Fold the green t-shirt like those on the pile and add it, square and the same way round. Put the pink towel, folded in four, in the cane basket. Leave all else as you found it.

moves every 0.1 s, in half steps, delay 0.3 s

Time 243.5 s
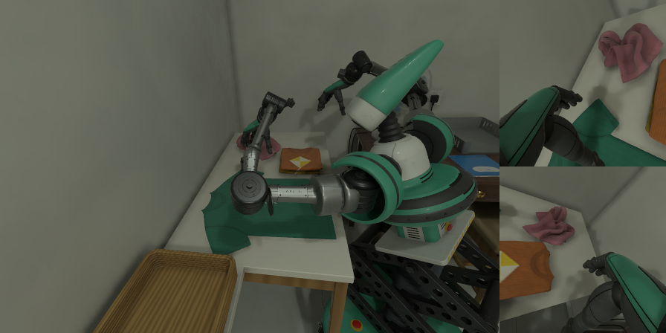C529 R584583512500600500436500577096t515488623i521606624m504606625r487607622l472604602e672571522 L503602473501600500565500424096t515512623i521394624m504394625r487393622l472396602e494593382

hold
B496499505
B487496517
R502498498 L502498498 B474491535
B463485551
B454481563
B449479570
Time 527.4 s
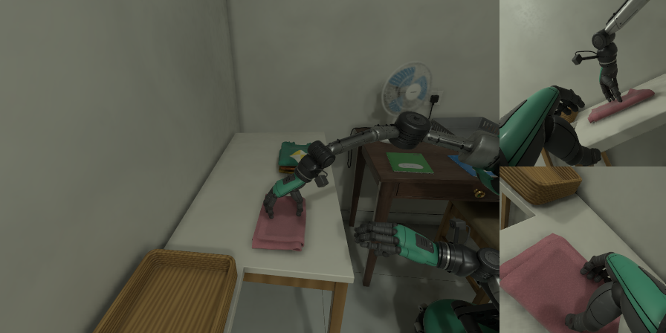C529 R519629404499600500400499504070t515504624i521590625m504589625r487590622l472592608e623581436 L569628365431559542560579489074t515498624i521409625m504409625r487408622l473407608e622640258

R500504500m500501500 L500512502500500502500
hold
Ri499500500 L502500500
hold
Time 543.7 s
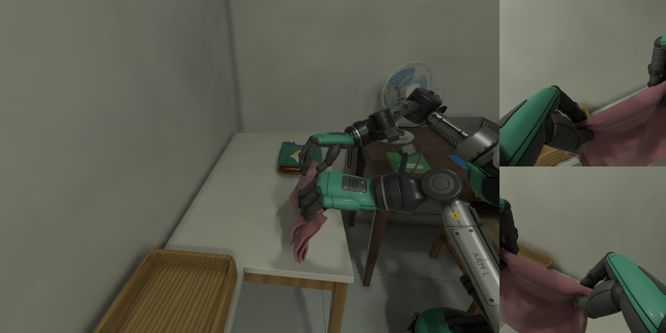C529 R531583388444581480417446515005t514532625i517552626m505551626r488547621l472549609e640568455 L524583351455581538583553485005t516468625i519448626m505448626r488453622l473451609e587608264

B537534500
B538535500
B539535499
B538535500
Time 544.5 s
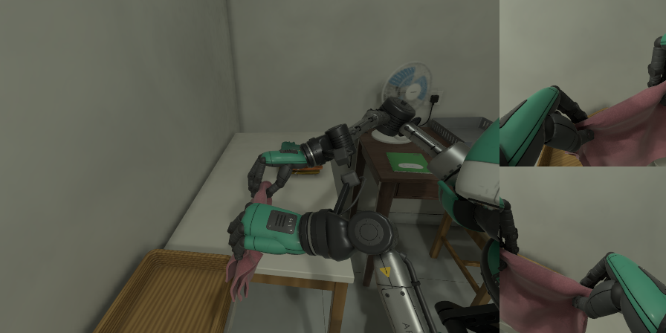C529 R497583367444581480417447515005t514532625i517552626m505551626r488547621l472549609e607568435 L491583331455581538583553484005t516468625i519448626m505448626r488453622l473451609e554608244

B535531500
B532530500
B530528500
B528526500
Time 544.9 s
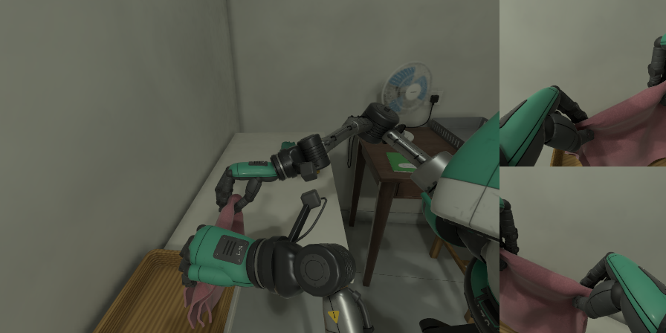C529 R480583356444581480417447515005t514532625i517552626m505551626r488547621l472549609e590568424 L473583320456581538583553484005t516468625i519448626m505448626r488453622l473451609e536608232

B525523500
B522520499
B518517500
B515513500
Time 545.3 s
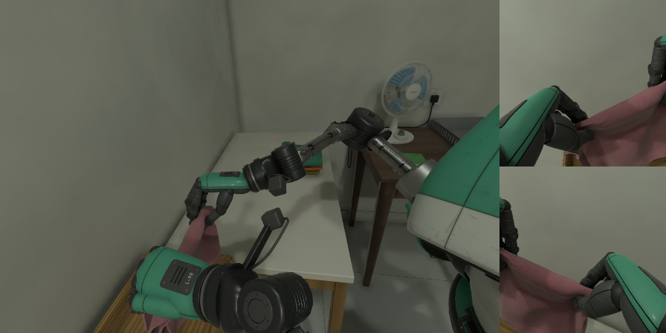C529 R466583347444581480417447515005t514532625i517552626m505551626r488547621l472549609e575568414 L460583311455581538583553485005t516468625i519448626m505448626r488453622l473451609e522608223

B511510500
B508507500
hold
hold
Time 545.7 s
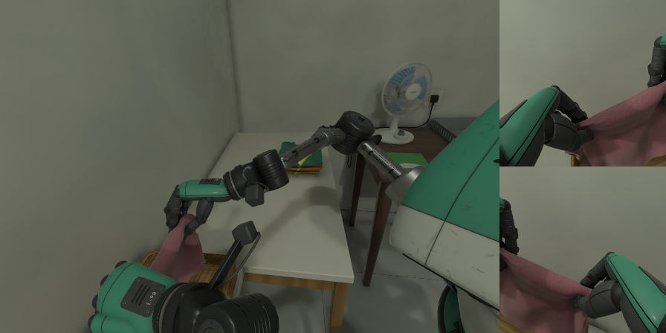C529 R458583342444581480417447515005t514532625i517552626m505551626r488547621l472549609e566568409 L451583306456581538583553484005t516468625i519448626m505448626r488453622l473451609e513608218

hold
hold
hold
hold
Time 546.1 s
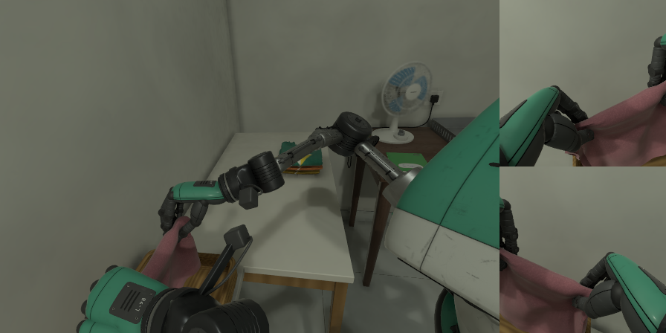C529 R457583341444581480417447515005t514532625i517552626m505551626r488547621l472549609e564568407 L450583305456581538583553484005t516468625i519448626m505448626r488453622l473451609e511608216

hold
hold
hold
hold
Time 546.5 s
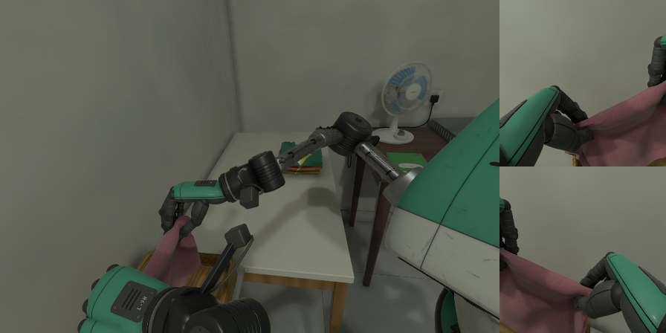C529 R457583341444581480417447515005t514532625i517552626m505551626r488547621l472549609e564568407 L450583305456581538583553484005t516468625i519448626m505448626r488453622l473451609e511608216

hold
hold
hold
hold
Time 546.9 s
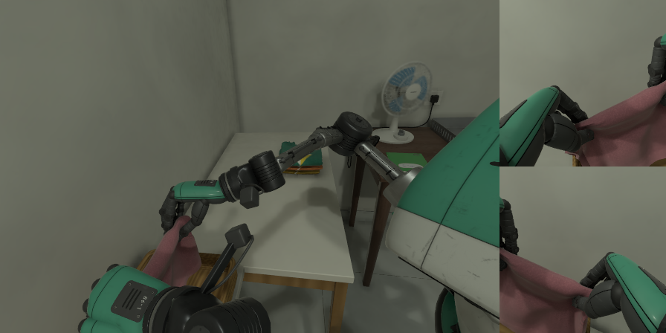C529 R457583341444581480417447515005t514532625i517552626m505551626r488547621l472549609e564568407 L450583305455581538583553484005t516468625i519448626m505448626r488453622l473451609e511608216

hold
hold
hold
hold
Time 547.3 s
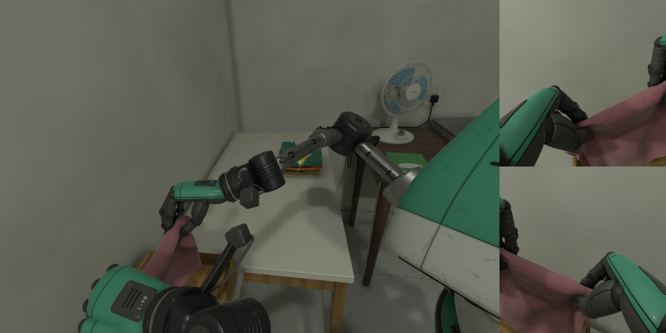C529 R457583341444581480417447515005t514532625i517552626m505551626r488547621l472549609e564568407 L450583305455581538583553484005t516468625i519448626m505448626r488453622l473451609e511608216

hold
hold
hold
hold
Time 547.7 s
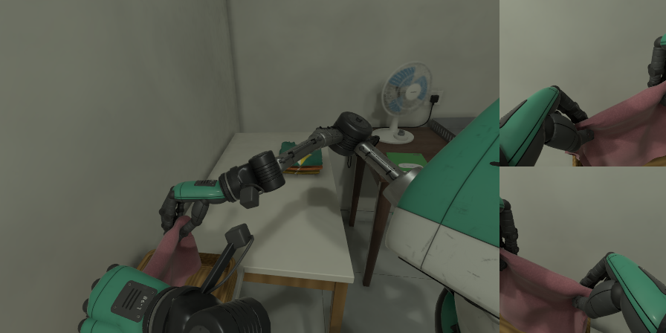C529 R457583341444581480417447515005t514532625i517552626m505551626r488547621l472549609e564568407 L450583305455581538583553484005t516468625i519448626m505448626r488453622l473451609e511608216

hold
hold
hold
hold
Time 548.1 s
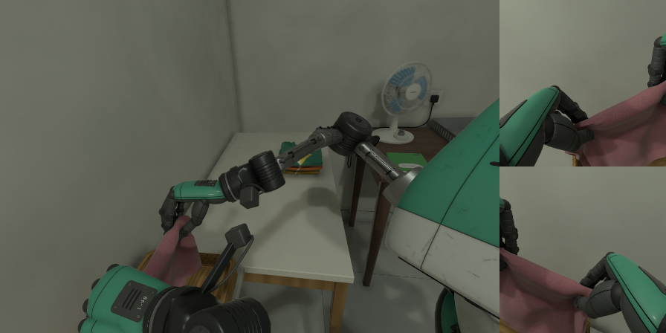C529 R457583341444581480417447515005t514532625i517552626m505551626r488547621l472549609e564568407 L450583305455581538583553484005t516468625i519448626m505448626r488453622l473451609e511608216

hold
hold
hold
hold
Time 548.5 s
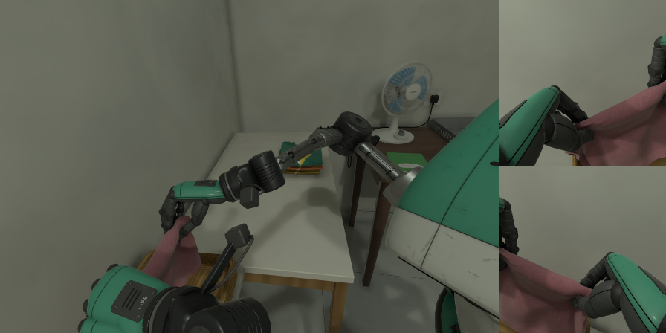C529 R457583341444581480417447515005t514532625i517552626m505551626r488547621l472549609e564568407 L450583305455581538583553484005t516468625i519448626m505448626r488453622l473451609e511608216

hold
R490498501500500504500 L490498501500500504500
R478498501501500508500 L478498503501500508500
R462500502503500512500 L462500504503500512500
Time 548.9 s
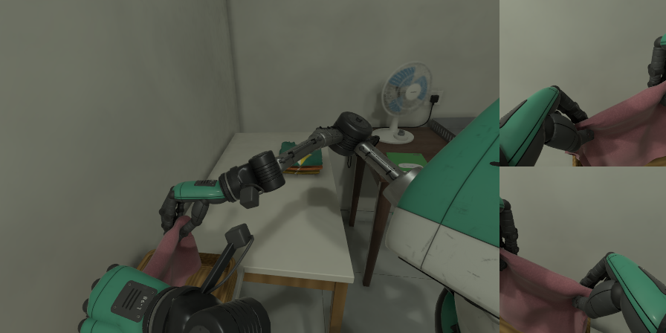C529 R457583341444581480417447515005t514532625i517552626m505551626r488547621l472549609e564568407 L450583305455581538583553484005t516468625i519448626m505448626r488453622l473451609e511608216

R452500504504500514500 L452500504504500514500
R446502504504500516500 L448502504504500516500
R448500506502500516500e474510487 L448500506504500518500
R450502506502500516500e474512487 L451502508504500518500
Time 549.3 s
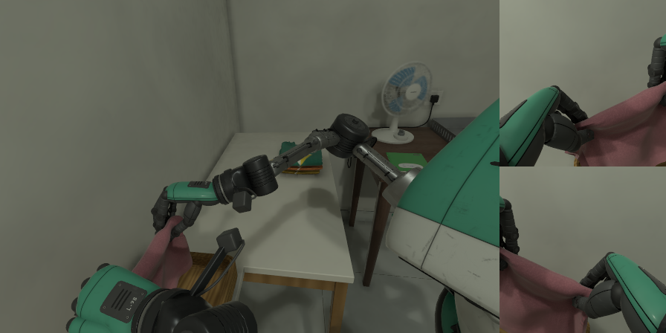C529 R451583342440578481420442514005t514532625i517552626m505551626r488547621l472549609e562569407 L444583305451578539580558485005t516468625i519448626m505448626r488453622l473451609e511609217

R452504506502500516500e474514487 L453506508504498516500
R452514506502500516500 L452514506504498514500
R453524508502500516500 L454524505504500514500
R462532506501500512500 L464530506503500512500
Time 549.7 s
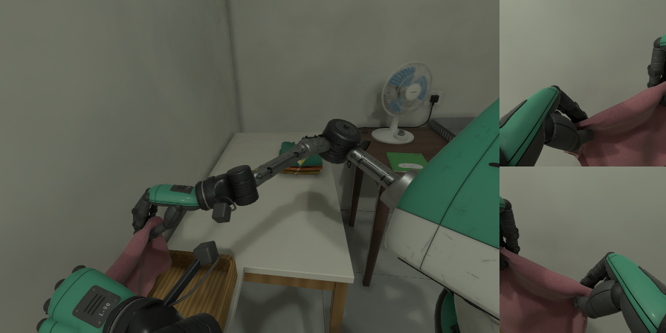C529 R440583343432571483427433513005t514532625i517553626m505552627r488547621l472549609e556571404 L433583307442571540573567486005t516468625i519448626m505448626r488453622l473451609e510612219

R476534505501502508500 L476534505501500508500e506518499
R492532501 L490534501501500506500e507516493
R502534500 L502534498
R510540497500500502500 L510538497
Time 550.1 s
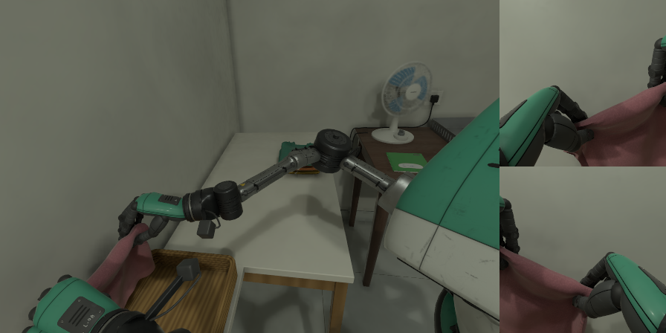C529 R431588344426565484433427512005t514533625i517553626m505552627r488547621l472549609e551577402 L425588308436565541567573488005t516468625i519447626m505448626r488453622l473451609e510616221

R512540499500500500500 L512540499
R520540498500500498500e507514511 L520540496500500496500
R528536495499500494500e511502511 L528536495499500492500
R535536492499500490500 L535534492499500490500
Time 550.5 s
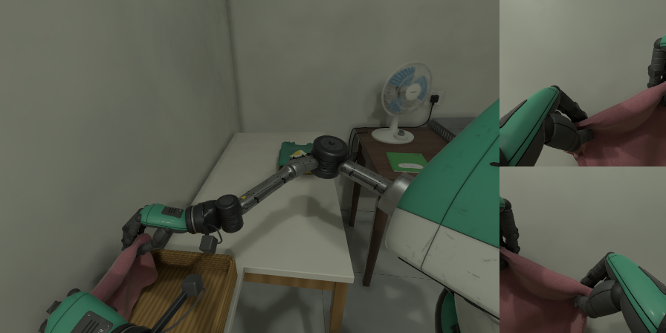C529 R431596344425564484434426512005t515533625i517553626m505552627r488547621l472549609e550582403 L425596307435564541566574488005t516468625i519447626m505448626r488453622l473451609e512620219

R538536494496500486500 L538538494499500488500
R536538494496500484500 L536538494496500486500
R534538494498500484500 L532538494496500484500
R530534495498500484500 L529534493496500482500
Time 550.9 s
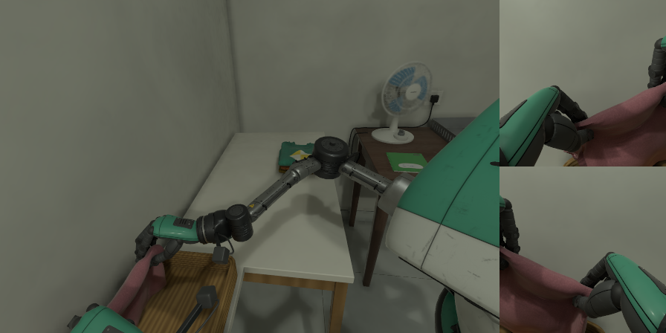C529 R437604343428568484431429512005t514533625i517553626m505552627r488547621l472549609e551583405 L431604306438567541569571488005t516468625i519447626m505448626r488453622l473451609e515624216

R528530495496500484500 L528530495496500482500
R522524495496500486500 L522524495496502486500
R516518498499500488500 L516518498497502490500e501494492
R508508499 L508508497499500492500e499492494
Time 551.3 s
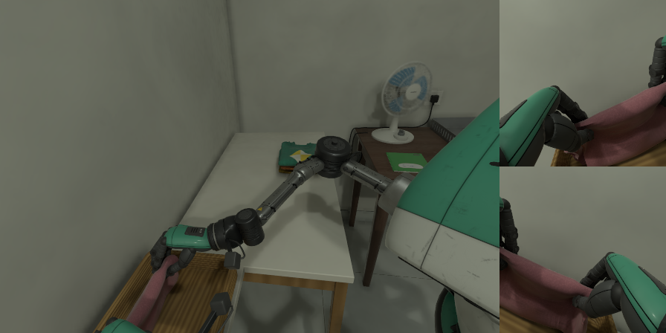C529 R444612342436574482423437514005t514532625i517553626m505552627r488547621l472549609e554584407 L437612305446574539577563487005t516468625i519448626m505448626r488453622l473451609e517626213

hold
hold
L500500500
hold
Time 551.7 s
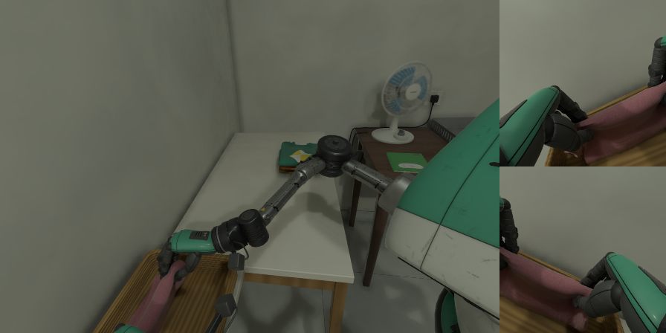C529 R447615341441578481420442515005t514532625i517553626m505552627r488547621l472549609e555584408 L440615305451578539581557486005t516468625i519448626m505448626r488453622l473451609e517625211

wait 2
R506504499500500496500 L506504499500500498500
R512512499499500492500 L512510499497500494500
R520518496497500490500e506494503 L520518496497500490500
R524522495497500488500e506494503 L524522495496500486500
R526524495498500486500e506494503 L526526495498500484500
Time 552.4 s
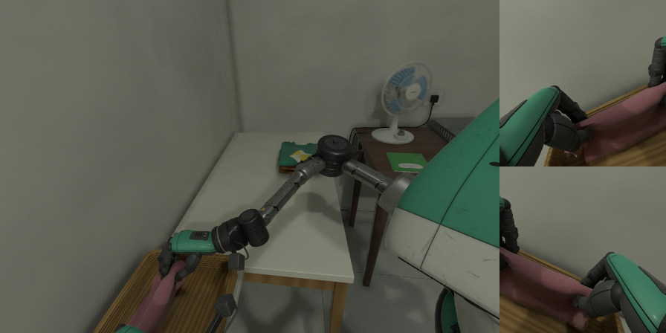C529 R447616341442579481419444515005t514532625i517553626m505552627r488547621l472549609e555584408 L441616305452579539581557486005t516468625i519448626m505448626r488453622l473451609e518625211

R526526495498500484500e506492503 L526524495498500484500
R524522495498500484500 L524522495496500486500
R524520495496500486500 L522520495496500486500
R520514496497500488500 L520516496497500488500
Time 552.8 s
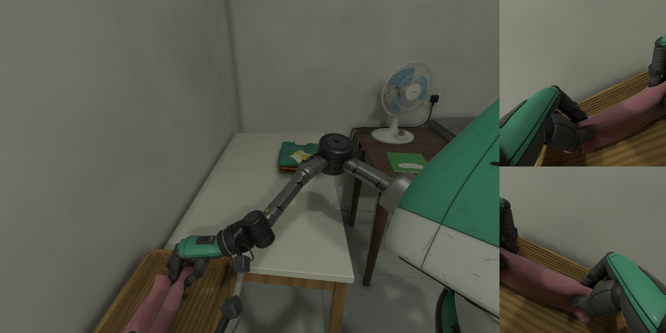C529 R452621340449583480414451516005t514532626i517553626m505551626r488547621l472549609e556583408 L445621304459584537586549485005t516468625i519448626m505448626r488453622l473451609e518626210

R518514496499500488500 L518514498499502488500
R512510499499500490500 L512510499499500490500
R508506499499500494500 L508506499499500494500
R504504500 L504502500
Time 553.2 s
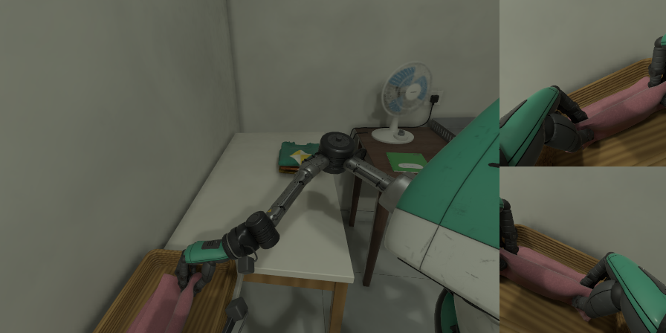C529 R456625339456587478410459516005t514532626i517553626m505551626r488547621l472549609e557582409 L450625303467587535590541484005t516468625i519448626m505448626r488453622l473451609e519626209

hold
hold
hold
R502500500500500498500t503530489i503484494m500492496r500500499l500502500 L502502500500500498500t502471489i501514494m500507496r500499500l499499500
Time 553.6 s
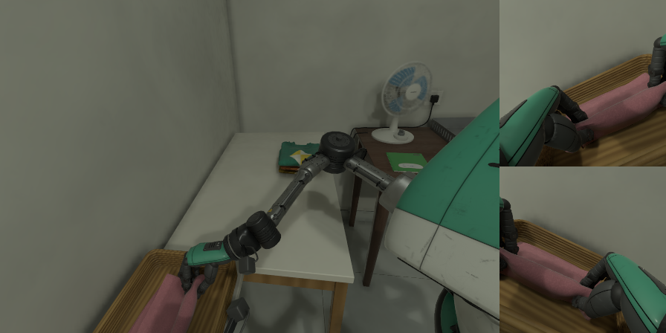C529 R458626339459589478409462517005t514532626i517552626m505551626r488547621l472549609e557582409 L451626303470588535591538484005t516469625i519448626m505448626r488453622l473451609e519626209

R502504500500500496500t502522493i503490496m500496497r500503500l500504500 L502504500500500496500t501479494i501507497m500503498r500496500l499496500
R504504500499500492500t501506498i503504499m499507499r500508500l500513501 L504504500499500492500t499494498i501494499m499493499r500488500l498486501
R506506499497500490500t499507499i500502499m500503499r500506501l500506500 L506504499497500490500t498494499i499496500m500497500r500492500l500493500
R508504499497500488500t499502499i500507499m500508499r500511500l500507500 L508502499497500488500t498499499i499492499m500492500r500492499l501490500
R508504499498500486500t499504499i500503499m500503499 L510502499496500486500t499498499i500497499m500497500r500497500l501497499
R508500499499500488500t499498498i500508498m500508499r500513500l500508500 L508500497499500488500t499503498i500492498m500491498r500492500l501493499
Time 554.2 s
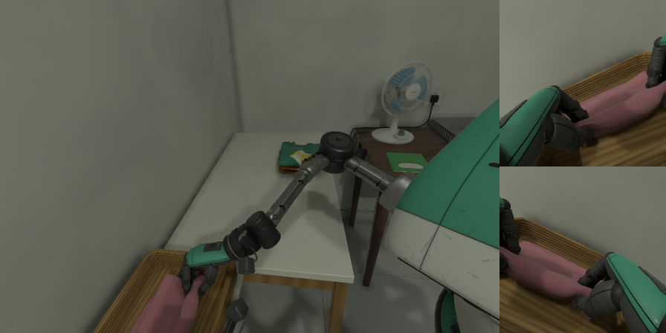C529 R458627339462590478408465517007t516532626i521554626m504554626r488551621l472553609e557581409 L452627303472589535592535484007t516468626i521446626m504446626r488448622l472446610e519626209

R508498497499500490500t500501498i500503499m500503499r500507500l500504500 L506500497499500490500t499500499i500497499m500496499r500497500l500498500
R506492497499500492500t500494498i500508499m500508499r500506500l500508500 L504492498499500492500t499506499i500492499m500491499r500493500l500493500
R502484498499500494500i500503501r500501500l500505500 L504484500497500494500t500505500i500497501m500497501r500495500
R502476500499500494500t500489500i500507501m500510500r500505501l501509500 L502476500497500494500t501510500i500493501m500493501r500490500l500490500
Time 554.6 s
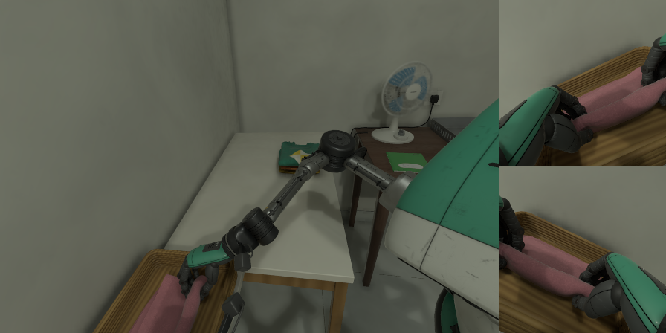C529 R460628339470592476405473517013t515533625i521561625m504562625r488562621l472561609e557580408 L454628302480592533595527483014t515467625i521438625m504438625r488440622l472438609e518625210

R504472500t500493501i500503501m500504501r500503501e506482497 L504472500t501505501i500498501m500498501r500495500l500495500e491480507
R506464499500500496500t500491501i500508500m500506501r500508500l500510500e508478497 L506464499500500496500t500508500i500493500m500493500r500492500l500492500e491476505
R508458499497500494500t500496501i500504500m500501501r500504500l500505500e508480497 L508458497499500494500t500502500i500498500m500498500r500498500l500498500
R508446499497500492500t500492500i500508500m500506500r500509500l500508500e508480497 L508448497499500492500t500507500i500493500m500494500r500493500l500493500
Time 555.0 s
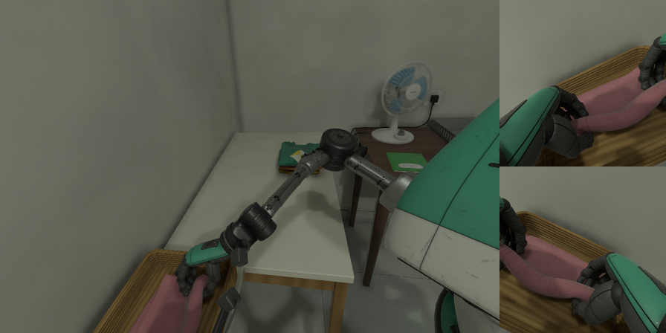C529 R461626339474593475404478517027t515527623i521568625m504570624r488568621l472569609e557579408 L454626302484593532596522483028t515474624i521431625m504431625r487432622l472430609e517624211

R508440499499500492500t500498500i500502500m500502500r500502500l500502500e505478493 L508440499497500492500t500502500i500498500m500499500r500498500l500498500
R506430499499500492500t500493500i500507500m500507500r500507500l500506500e503474490 L508432499497500492500t500507500i500493500m500493500r500493500l500493500
R506430499499500490500t500498500i500502500m500502500r500501500l500501500e501476488 L508430499499500490500t500502500i500499500m500498500r500498500l500499500
R504430498499500490500t500493500i500507500m500507500r500507500l500506500e498476486 L506430499499500490500t500507500i500494500m500493500r500493500l500494500
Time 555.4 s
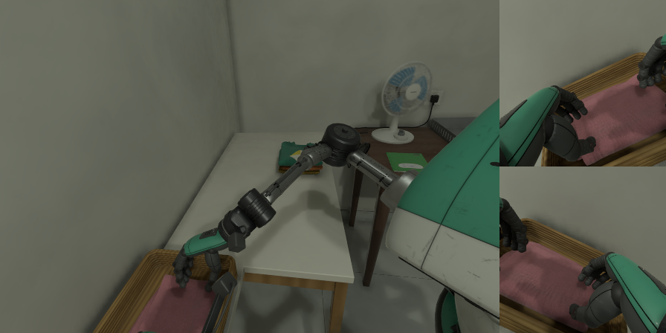C529 R462618338478594474403482518041t515519624i521575625m504575625r487575622l473578609e558575407 L456617302488594532597518483039t515480624i521426625m504426625r487426622l472424609e514619213

R504442498499500490500t501498500i500501500m500501500r500502500l500502500e496480486 L504440500497502490500t500502500i500499500m500499500r500499500l500499500
R502454500499500492500t501493500i500506500m500507500r500507500l500507500e497484488 L500452500497502492500t500507500i500493500m500494500r500493500l500493500
R502468500499498494500t500491500i500508500m500508500r500509500l500507499e497488490 L500470500499500494500t500510500i500490500m500491500r500491500l500491499
R500484500t500492500m500508500 L500486500m500491500r500491500
